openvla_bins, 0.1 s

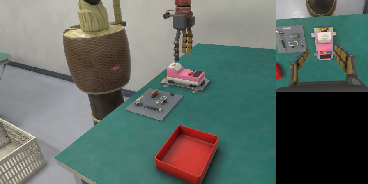R 201 -174 968, 7 87 48, 56 -43 70, 96. Base. Camera 482, -9 -87 -48

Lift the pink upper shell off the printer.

130 131 132 128 128 128 185 128 128 128
